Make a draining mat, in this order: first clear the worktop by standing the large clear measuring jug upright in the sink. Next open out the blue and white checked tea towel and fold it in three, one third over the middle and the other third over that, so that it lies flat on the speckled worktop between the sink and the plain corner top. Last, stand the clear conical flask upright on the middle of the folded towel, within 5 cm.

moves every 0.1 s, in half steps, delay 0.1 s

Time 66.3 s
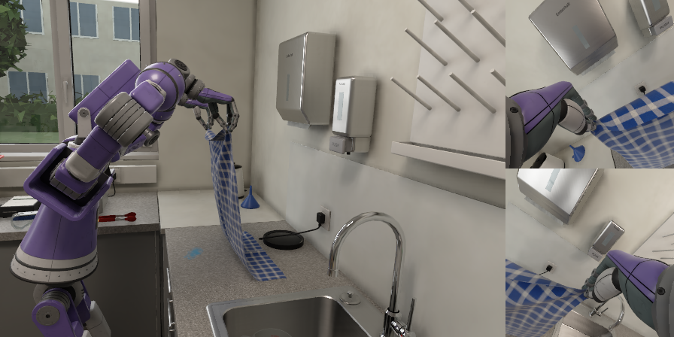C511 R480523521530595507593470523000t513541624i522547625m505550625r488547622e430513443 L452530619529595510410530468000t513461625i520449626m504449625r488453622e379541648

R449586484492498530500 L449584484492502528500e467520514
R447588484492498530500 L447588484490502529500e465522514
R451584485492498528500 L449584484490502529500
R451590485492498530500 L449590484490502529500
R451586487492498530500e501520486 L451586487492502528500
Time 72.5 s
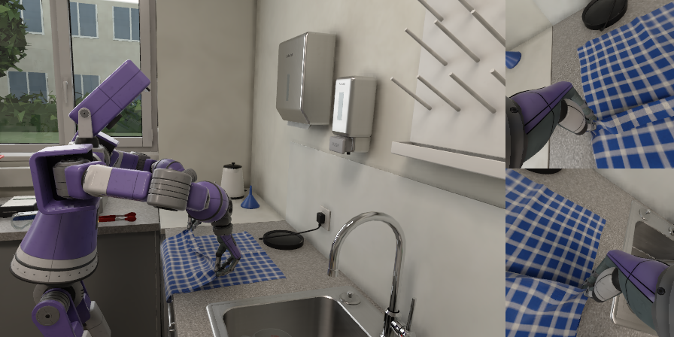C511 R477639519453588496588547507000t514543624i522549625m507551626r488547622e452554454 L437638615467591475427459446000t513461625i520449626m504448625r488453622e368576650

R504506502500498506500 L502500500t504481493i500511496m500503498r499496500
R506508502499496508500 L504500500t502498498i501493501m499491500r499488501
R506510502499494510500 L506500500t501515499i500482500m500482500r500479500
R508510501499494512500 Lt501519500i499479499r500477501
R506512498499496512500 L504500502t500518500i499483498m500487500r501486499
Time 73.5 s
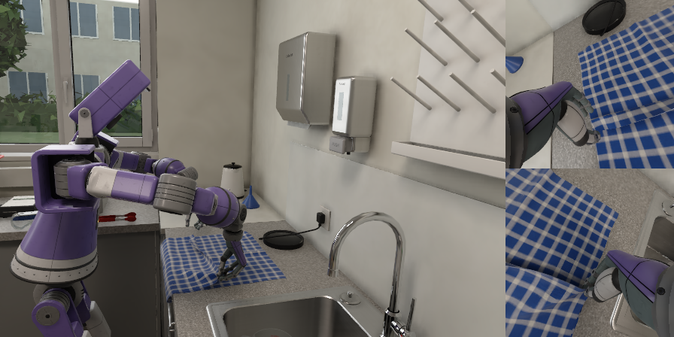C511 R479643519440579490578561513000t514543624i522549625m507551626r488547622e454559460 L439635615469593478424462447038t515480624i521427625m504427625r488426622e369575650

R504510500497494510500 L504462500507514488500
R504508500499494508500 L504468500507512490500
R504508498499494508500 L504474500505510492500
L504486500
R500502500
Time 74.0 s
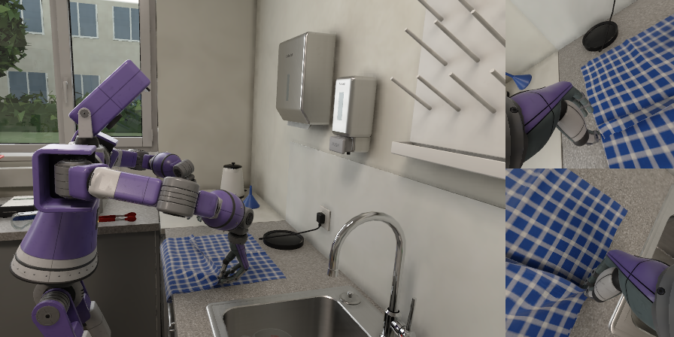C511 R480645519435574485572567517000t514543624i522549625m507552626r488547622e455562464 L440627616476596486416472454038t515480624i521427625m504427625r488426622e367572652

L500500500500500500500
hold
hold
hold
L500500500
hold
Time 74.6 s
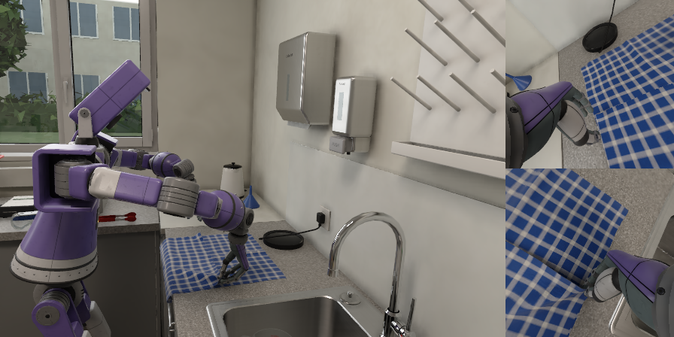C511 R480645519435574485572567517000t514543624i522549625m507552626r488547622e455562464 L440627616476596486416472454038t515480624i521427625m504427625r488426622e367572652

hold
R502498500t505529486 L506500502502500498500
R504496500t504518492i498491496m498495496r499507501 L514500505e508494499
R508494501t502495499i499510501m498510499r500514501 L522500506502502498500
R510494501t501478501i500520501m498519499r499524500 L526500508502504496500
R508496501t503475501i499523500m499516499r500517500 L527502510502504496500
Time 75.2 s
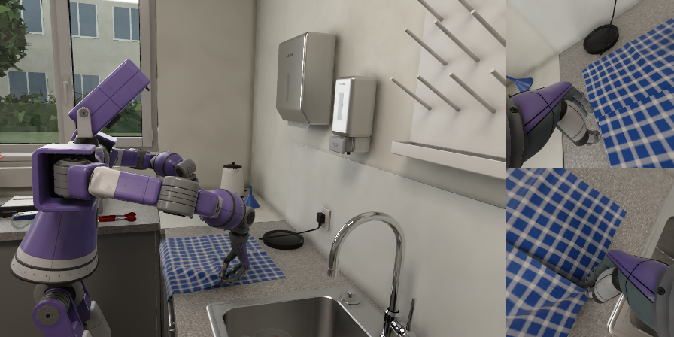C511 R481644519435574485573567517000t513542623i521554626m505558626r487557622e455561465 L443627617477597488415474454038t515480624i521427625m504427625r488426622e368571651

R510492501t501481501i499517499m499513500r501510499 L529498512502502494500
R514488501500500498500t500493500i500507499m500506500r501505499 L533498510502504494500
R518484503500500494500t500499500m500502500 L539500513502504494500
R524478508503498488500 L549500517502506494500
R527474510503498484500e502478500 L555500520503506492500
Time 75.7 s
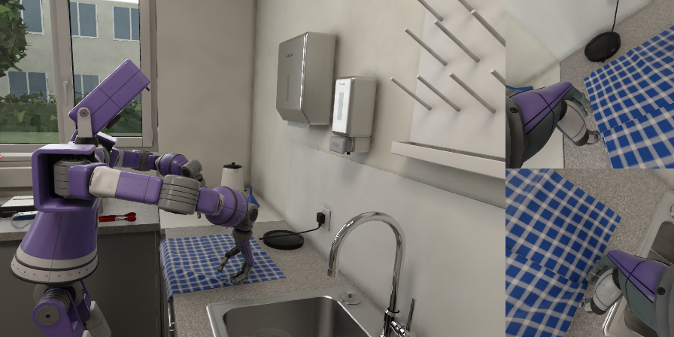C511 R484641520437576486574565517039t515520624i521574625m504574625r488573621e456561466 L452627620481598490412479457038t515480624i521427625m504427625r488426622e372573650

R533470510503498482500e502474500 L559500520505506490500
R535472512505498480500 L555502520505506490500
R543472519508496474500 L553506520505506490500
R547474523508494468500 L547508519503506490500
R550474530508494465500 L545512519503506490500
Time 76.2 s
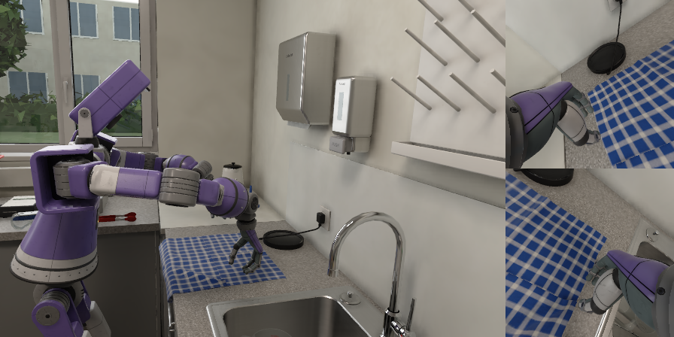C511 R495634524453588488585548522038t515520624i521574625m504573625r488573621e456556465 L467628625488599495409486461038t515480624i521427625m504427625r488426622e379575647

R550480530510494467500 L543512519505506490500
R558492530510494467500 L549516517505506490500e525504486
R568504531510496467500 L559522520505504490500e533506482
R576516533510496467500 L567524521503504490500
R574526533510496469500e507526537 L565528519503504492500
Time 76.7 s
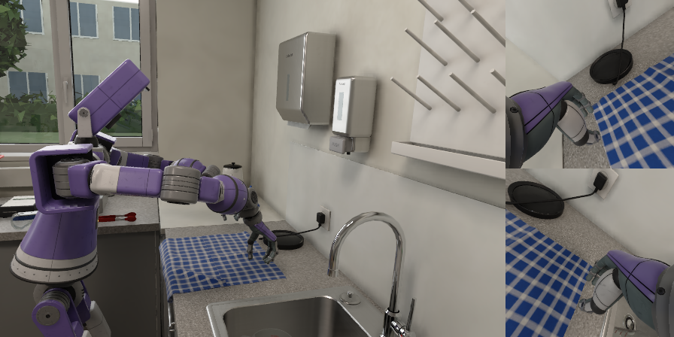C511 R511632532482598494594519529038t515520624i521574625m504573625r488574621e456555468 L481632630495600498406495466038t515480624i521427625m504427625r488426622e386577644

R564520529508496472500 L555520516502502494500
R549516519505496480500 L541514513502502494500
R525512510503498488500 L522510508
hold
hold
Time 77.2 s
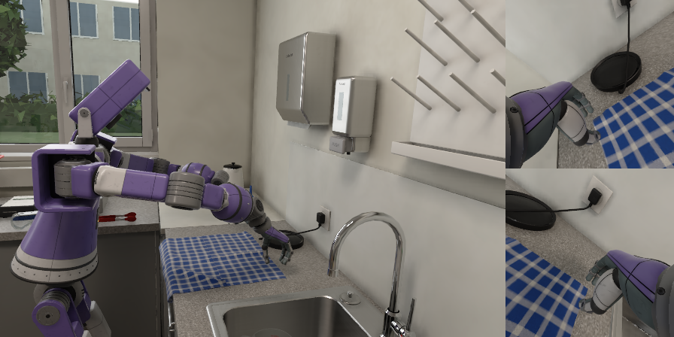C511 R524636538499600499594501533038t515520624i521574625m504573625r488574621e457560475 L492637634499600499405499468038t515480624i521427625m504427625r488426622e394579638

R500502498
R500506498 L500502500
R502520500 L502518500
R504536500 L504536500
R504548500 L504548500
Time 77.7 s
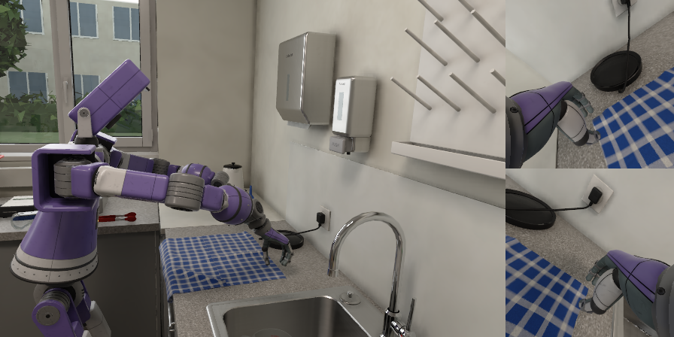C511 R524639537500600499594500533038t515520624i521574625m504573625r488574621e457561475 L492639634500600499405500468038t515480624i521427625m504427625r488426622e395580637

R504548500 L502548502
R502540500500502500500 L500538502
R500528500 L500528500
R500514502 L500516500
R498512500 L500512500
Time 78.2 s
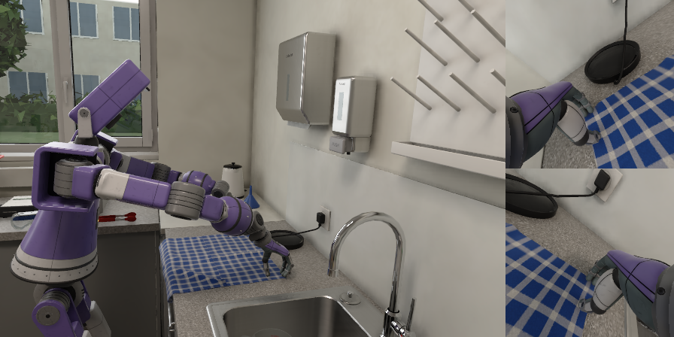C511 R525649537500600499595501532038t515520624i521574625m504573625r488574621e457568479 L492649634500600499405499468038t515480624i521427625m504427625r488426622e396585635

R500506500
Ri500499500 L500504500
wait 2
R500508500m500501500
R500510500 Lm500499501
Ri499500501
Rt500501501m500501501 Lt501499500
hold
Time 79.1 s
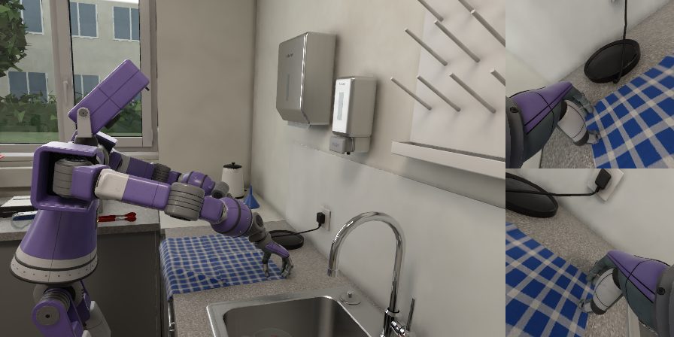C511 R525649538500600500595500532038t515520624i521573625m504573625r488574621e457569479 L492649634500600500405500468038t515480624i521427625m504427625r488426622e396585634

hold
R500510498t501504500i500496500m500497500r500498500 Lt500498500i500502500m500503500r500503500
R500508498t501507500i501493500m500495500r500496500 Lt500496500i500505500m500505500r500505500
Ri501493500m500495500r500496500e502496500 Lt500496500m500505500r500505500
Rt500507500i500493500m500495500r500496500 Lt500496500i500505500m500505500r500505500
Rt500507500i500493500m500495500r500496500 Lt500496500i500505500m500505500r500505500
Rt500507499i500492499m500495500r500496500 Lt500496500i500505500m500505500r500505500
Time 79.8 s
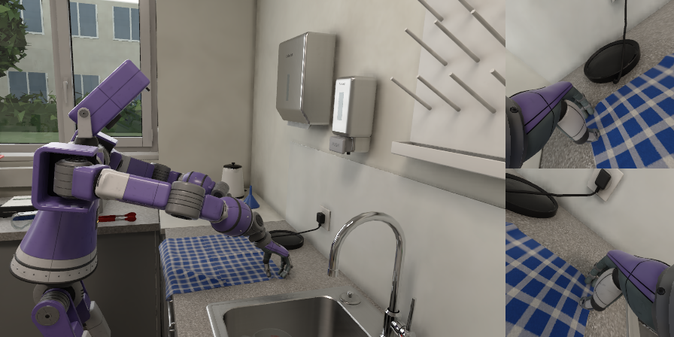C511 R525649538500600500595500532028t515524625i521566626m504568626r488569621e457568479 L492649634500600500405500468029t515476624i521432625m504432625r488432622e396585634

Rt501508499i500491499m500495500r500496500 Lt500496500i500505500m500505500r500505500
Rt500503499i500496499m500494500r500496500 Lt500495500i500505500m500505500r500505500
Rm500495500r500496500 Lt500495500i500506500m500505500r500505500
Rm500494500r500496500 Lt500494500i500507500m500505500r500505500
Rm500495500r500496500 Lt500494500i500507500m500505500r500505500
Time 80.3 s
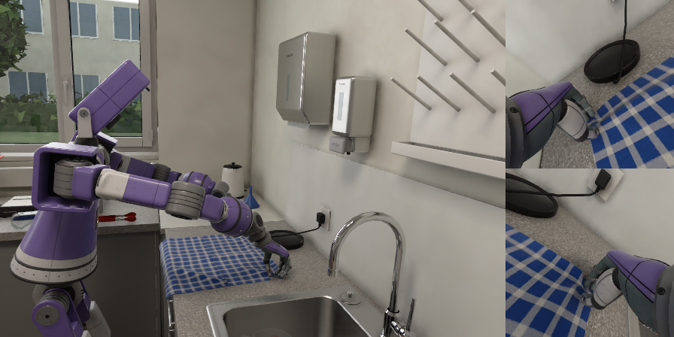C511 R525649538500600500595500532014t515530624i521559625m504559625r488563621e457568479 L492649634500600499405500468017t515472625i521438626m504440625r488440622e396585634

Rm500495500r500496500 Lt500494500i500507500m500505500r500505500
Rm500495500r500496500 Lt500494500i500508499m500505500r500505500
Rm500495500r500496500 Lt500494500i500508499m500505500r500506500
Rm500495500r500496500 Lt499494500i500507499m500505500r500506500
Rt500501500r500495500 Lt499493500m500505500r500505500
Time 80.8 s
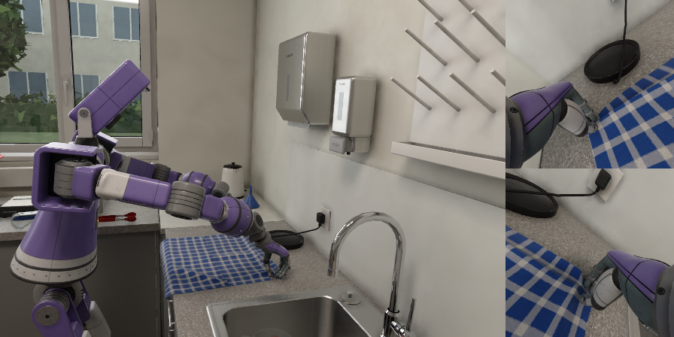C511 R525649538500600500595500532011t515529624i521559625m504552626r488556621e457568479 L492649634500600499405500468001t516464625i521448626m504448626r487448622e396585634

Rt501510498i500496499m500498499r500495500 Lt500491499m500505500
Rt502518495i499491497m500497497r500496500 Lt500490497i499504499m500503499
R500506498t502522493i499488496m500495497r500497500 Lt501481494i499509497m500505497
R500498500502500498500r500498500 L500500500500502498500t502475490i498512495m501507496
R500490502502502496500r500498500 L500492498502504496500t503474489i498513494m501507496
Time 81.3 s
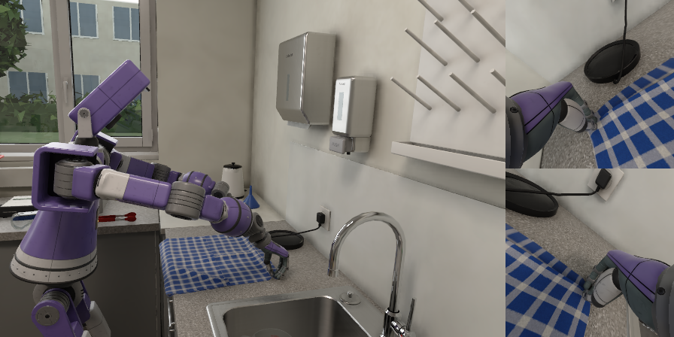C511 R525650538500600499595500532000t516538623i520554624m504548624r488550622e457569479 L492649634500600500405500468000t515461626i521452625m504451626r487453622e396585634

R500476504503504492500t501513495i500494498m501494498r500498500 L500480498503504492500
R502466504505506488500i500493497 L502468498503504488500
R506462502505504482500t501514495i500492497m501493497 L508460501505504482500
R510462503506502478500 L512460503508502478500e481490515
R512466505505500480500i499491497 L514466501506500478500
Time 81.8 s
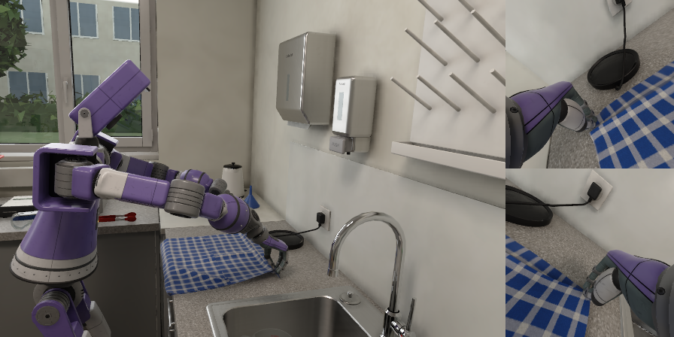C511 R526643538509600503595491529000t517542622i521552624m504548625r488547622e457566475 L493643634509600502405509471000t514457624i521451625m504453625r487453622e393584637

R512476503505500484500t500514494m501492497 L510476503503500484500
R506490502 L504490500t501500500i500499500m500497500r500496500
Rt501515494i499490496m501493496
Lt501496499i499501499m500499500
R500502500500500500500 Lt501493498i499504499
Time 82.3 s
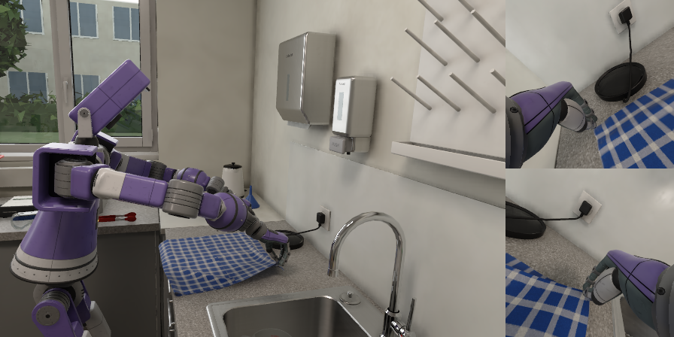C511 R528637539520598506594479528000t517542622i521551624m504547626r488547622e457565472 L496637634520598505406520472000t514458625i522449626m504451625r487450622e390583639

Lt501495499i499503499
Lt501497499i500503499
Lt501499499i500501499m500499500
Lt501498499m500499500
R500504498 L502504500
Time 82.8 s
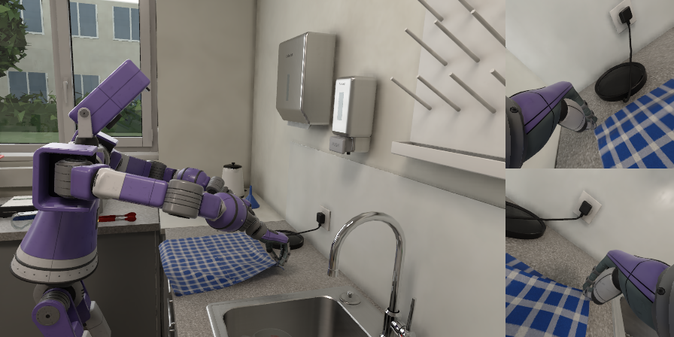C511 R528637539520598506594479528000t517543623i521552625m503547626r488547622e457565472 L496637634520598505406520472000t514459625i521451625m504450625r487449622e390583639

Lt501496499
L500502500m500501500
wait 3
Lt501497499
hold
Li501498501
hold
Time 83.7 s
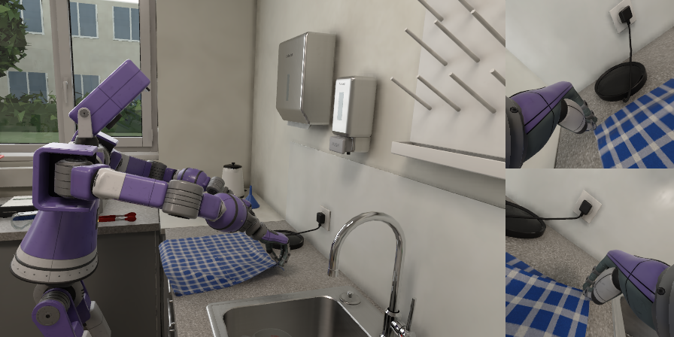C511 R528638539520598506594479528000t517543623i521552625m503547626r488547622e456566472 L496637634520598505406520472000t513460625i521451625m504450625r487449622e390583639

hold
Lt501496499
Li500501499
hold
hold
Lt501497499i500498500
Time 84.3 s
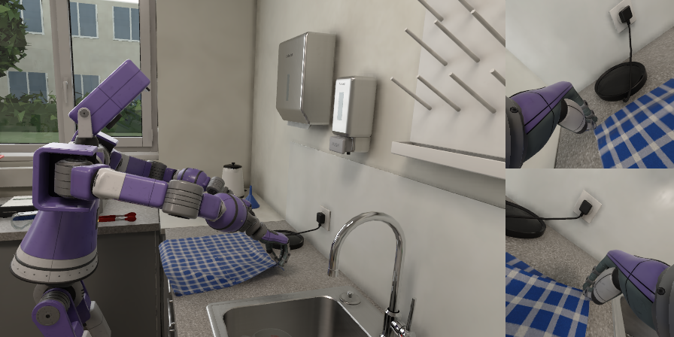C511 R528638539520598506594479528000t517543623i521552625m503547626r488547622e456566472 L496637634520598505406520472000t514459625i522451625m504450625r487449622e390583639

Lt501497499
hold
hold
hold
hold
hold
hold
hold
hold
hold
hold
hold
hold
Lt501497499
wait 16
L500504502500498504500m500499500r500499500
L498508502497498508500t501504500i501491502m500493501r500493500
L498510500497498514500t501515500i502481502m500487501r500485501
L498510500495498516500t501521500i502477502m500478501r500482500
R500500500 L498510500495498516500i499486498m500483499r500488499
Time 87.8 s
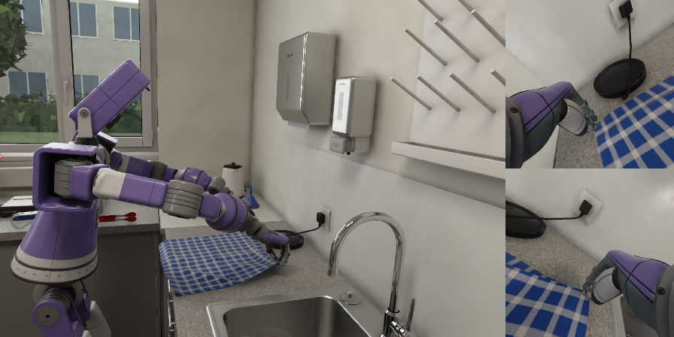C511 R528638539520598506594479528000t517543623i521552625m503547626r488547622e456566472 L495639635514599504406515470006t514465625i522444627m504443626r487442622e392583638

L496512502495496516500i499490498r500490499
L496510500495498516500i499495499
L498508500497498514500
Lt501500500r500499500
Lt501499500i499500500
